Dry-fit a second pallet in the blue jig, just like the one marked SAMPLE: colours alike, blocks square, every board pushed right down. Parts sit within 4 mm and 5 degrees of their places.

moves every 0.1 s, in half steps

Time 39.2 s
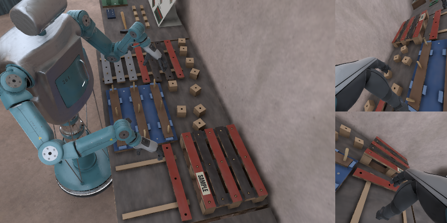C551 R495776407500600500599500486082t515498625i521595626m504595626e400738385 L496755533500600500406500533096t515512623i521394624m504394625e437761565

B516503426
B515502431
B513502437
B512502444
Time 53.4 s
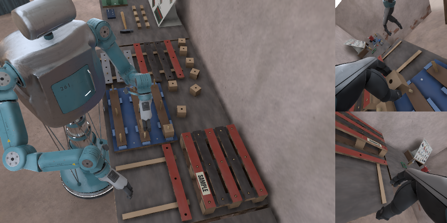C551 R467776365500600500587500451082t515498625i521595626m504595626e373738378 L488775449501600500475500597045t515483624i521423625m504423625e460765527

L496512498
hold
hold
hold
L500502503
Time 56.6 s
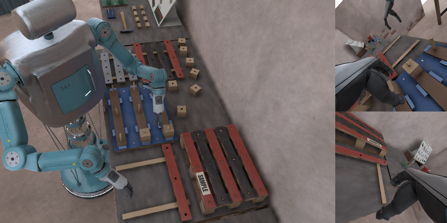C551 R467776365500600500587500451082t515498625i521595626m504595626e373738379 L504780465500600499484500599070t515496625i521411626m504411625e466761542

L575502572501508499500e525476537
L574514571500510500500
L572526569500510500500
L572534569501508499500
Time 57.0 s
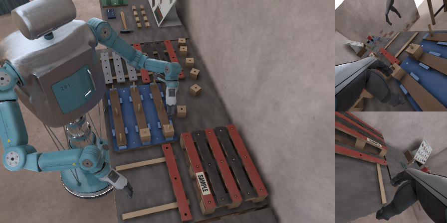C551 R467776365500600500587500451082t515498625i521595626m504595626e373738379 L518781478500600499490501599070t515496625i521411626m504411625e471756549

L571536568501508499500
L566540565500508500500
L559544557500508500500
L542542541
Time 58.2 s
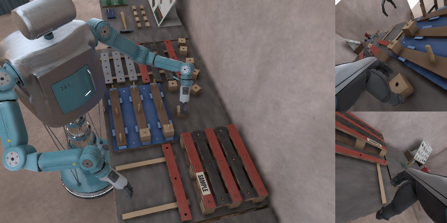C551 R467776365500600500587500451082t515498625i521595626m504595626e373738379 L537798497500600500498500600065t515493625i521413626m504414626e476751551

L501540499t500490500i500510500m500512500
L500522500t500490500i500510500m500505500
L500508500501500499500t500497500i500505500m500505500
Li500503499m500503499
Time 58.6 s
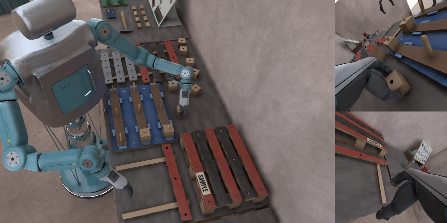C551 R467776365500600500587500451082t515498625i521595626m504595626e373738379 L538803497500600500499500600047t515485625i521423626m504423626e476752549

Lt501487498i499509498m500506498
Lt502476495i499514497m500508498
Lt502472494i499516497m500509498
L500500500t502472493i500518496m500511497
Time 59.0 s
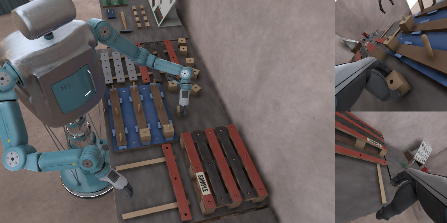C551 R467776365500600500587500451082t515498625i521595626m504595626e373738379 L538803497500600500499500600044t515484625i521425625m504425625e476752549

L499496499t502474494
L497478500t501475495i500517497
L493456501t501476495i499516497m501510498
L477434502500496500500t501478495i499514497
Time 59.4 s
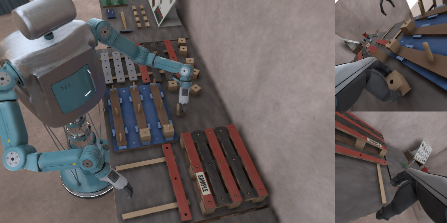C551 R467776365500600500587500451082t515498625i521595626m504595626e373738379 L536797497500600501498500600044t515484625i521425625m504425625e476752551

L460422503499490501500t501480496i499513497m500509498e477504534
L445418504499486501500t501481497i500512498m500508498e468508539
L435420505500486500500t501481497i500511498e465506539
L427426506500484500500
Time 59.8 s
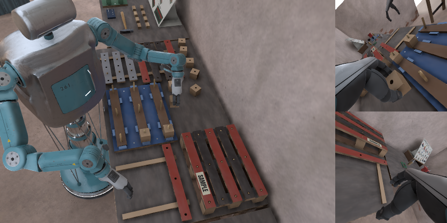C551 R467776365500600500587500451082t515498625i521595626m504595626e373738378 L524780498501600500488500599045t515485625i521425625m504425625e470753559

L426434507499484501500t501482497
L427458506500484503500
L435480505501486501500
L454504503500490500500
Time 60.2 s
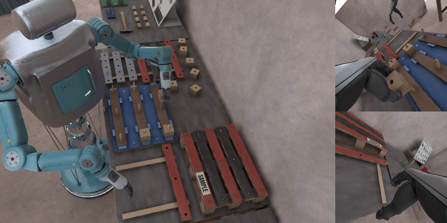C551 R467776365500600500587500451082t515498625i521595626m504595626e373738379 L510773499501600501477500597045t515485625i521425625m504425625e461754566

L474518501499494501500
L490518501
L497510500
hold
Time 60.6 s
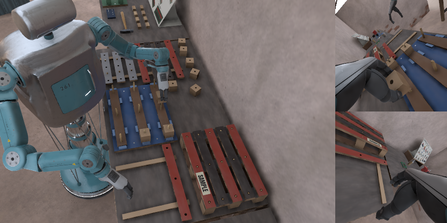C551 R467776365500600500587500451082t515498625i521595626m504595626e373738379 L508776499500600500475500597045t515485625i521425625m504425625e456756566

hold
hold
L501504499501502499500
L500510497501504499500
L500516497
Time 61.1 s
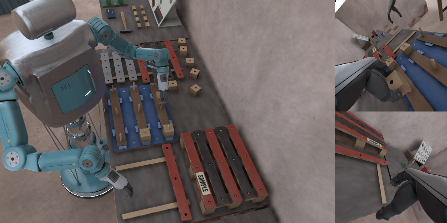C551 R467776365500600500587500451082t515498625i521595626m504595626e373738379 L508777499500600501477500597045t515485625i521425625m504425625e456756566

L499522499
L499532501
L500544500
L500556500499500499500e474516491
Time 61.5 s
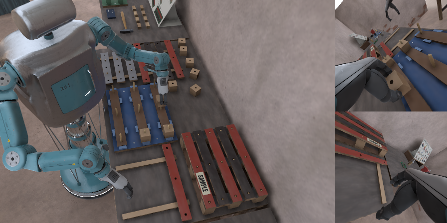C551 R467776365500600500587500451082t515498625i521595626m504595626e373738379 L508785499500600500477500597045t515485625i521425625m504425625e453757566

L500562500e472516490
L500556500e478512493
L500542500e486508494
L500524500
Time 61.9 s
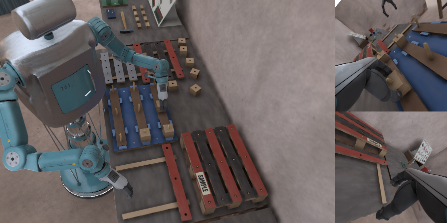C551 R467776365500600500587500451082t515498625i521595626m504595626e373738378 L508795499501600500477500597045t515485625i521425625m504425625e449760564

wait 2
Lt500480496
Lt500485498i500508499m500506499
Lt500495500i500503500m500502500
Lt500501500i500499500m500499500
L500500500t500501500i500499500m500499500
L500496500t500501500i500498500m500498500
L500488500t500502500i500498500m500498500
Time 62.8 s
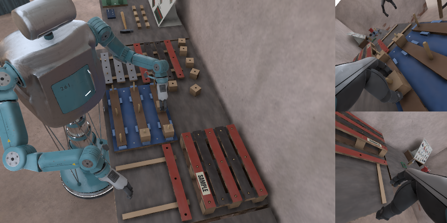C551 R467776365500600500587500451082t515498625i521595626m504595626e373738378 L508796499501600500477500597049t515487625i522424625m504424626e449760564

L500478500t500505500i500494500m500493500
L501464501t500509500i500489500m500488500
L508456506500498500500t500507500i500489500
L530460519500490500500
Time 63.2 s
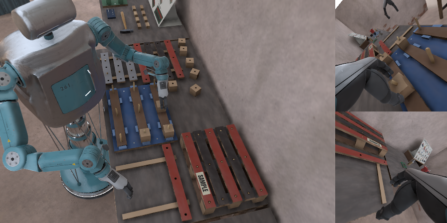C551 R467776365500600500587500451082t515498625i521595626m504595626e373738378 L508789500501600500477500597067t515495625i522413626m504413626e451759565

L555472534500482500500
L576488553501474501500
L588498566500470500500
L591504575500468500500e523490498
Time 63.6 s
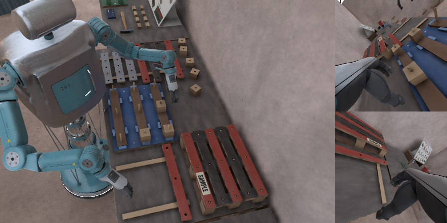C551 R467776365500600500587500451082t515498625i521595626m504595626e373738378 L523785509500600500461500592070t515496625i522411626m504411626e457756567

L586508582500468500500
L580510584500468500500
L576510588501468499500
L570508593501468499500
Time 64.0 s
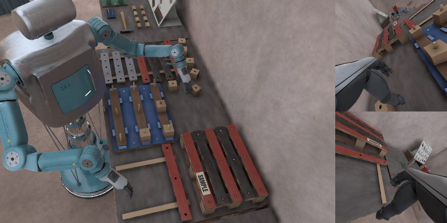C551 R467776365500600500587500451082t515498625i521595626m504595626e373738379 L540787527500600500440500580070t515496625i522411626m504411626e462753567

L564508599501468499500
L558508601501468499500
L552510604501468499500
L545510607501468499500
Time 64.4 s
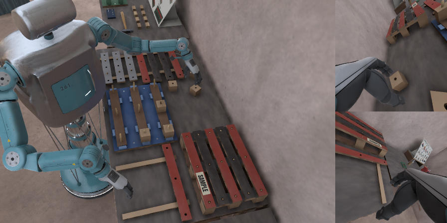C551 R467776365500600500587500451082t515498625i521595626m504595626e373738379 L553789548500600500423500564070t515496625i522411626m504411626e466749569

L539508610501468499500
L533510610501470499500
L527516602500472500500
L517524576500478500500
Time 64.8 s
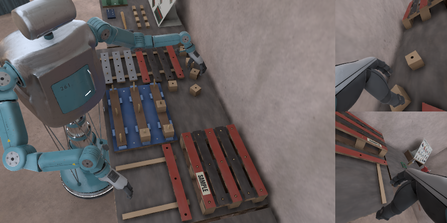C551 R467776365500600500587500451082t515498625i521595626m504595626e373738379 L560791571500600499411500546070t515496625i522411626m504411626e471743571

L509526546503486500500
L502520520
L501508504501498499500
hold
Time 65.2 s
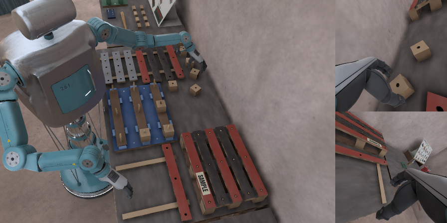C551 R467776365500600500587500451082t515498625i521595626m504595626e373738379 L561795577500600500408500540070t515496625i522411626m504411626e472742571

hold
L500526500t500498500i499502500m500503500
L500548500500498500500t500492500i499508500m500508500
L499544499t500489500i500512500m500512500
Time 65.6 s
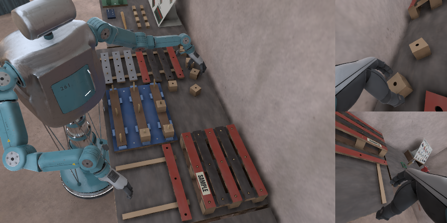C551 R467776365500600500587500451082t515498625i521595626m504595626e373738379 L562800577500600500408500540065t515494625i521413626m504414626e473743569

L500522500t500489500i500511500m500512500
Lt500490500m500506500
Lt500502500i500505500m500505500
L500500500t500497499m500503499
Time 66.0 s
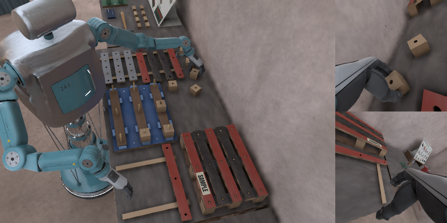C551 R467776365500600500587500451082t515498625i521595626m504595626e373738379 L561803577500600500408500539047t515485625i521423626m504423626e473743569

Lt501486498i500510498m500506498
Lt502473495i500514497m500508498
Lt502472494i499515496m500508497
L500498500t502471493i499517496m500511497
Lt502474494i499516496
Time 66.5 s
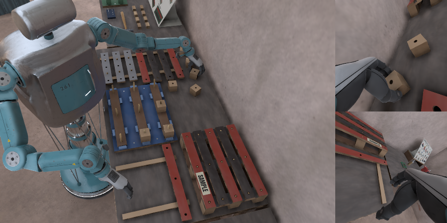C551 R467776365500600500587500451082t515498625i521595626m504595626e373738379 L561803577500600500408500539044t515484624i521425625m504425625e473743569

L500494500t501475495i500516497m500510498
L499478499t501477495i500515497
L492460497500504500500t501478496i500514497m501509498
L470448484500514500500t501480497i500513498
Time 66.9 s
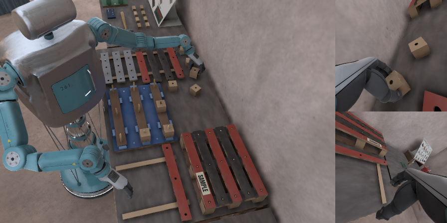C551 R467776365500600500587500451082t515498625i521595626m504595626e373738379 L561799576500600500408500540044t515485624i521426625m504425626e471743570

L445446468500522500500t501481497i500512498m501508498
L425452457501530501500t500482497i499511498m500508498
L412460452500536503500m500507498e434524519
L407466449499538501500t501483497i499510498
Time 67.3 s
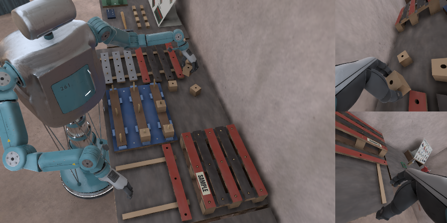C551 R467776365500600500587500451082t515498625i521595626m504595626e373738379 L549789570500600501416500555045t515485624i521426625m504425626e458748576

L407468449499538501500
L407468449499540501500
L408466448499540501500t501481497i500511498
L408466448499538501500
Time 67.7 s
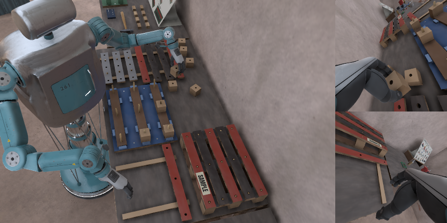C551 R467776365500600500587500451082t515498625i521595626m504595626e373738379 L527781558501600501437500578045t515485624i521426625m504425625e446750579

L408468448499538501500
L408468448499540501500
L408468448497538503500
L418474453498534504500
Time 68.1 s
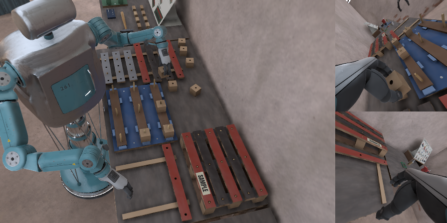C551 R467776365500600500587500451082t515498625i521595626m504595626e373738379 L508774548501600501461500592045t515485624i521426625m504425625e436751581

L431484462500528503500
L455504473499520501500
L475518484499512501500
L490518495
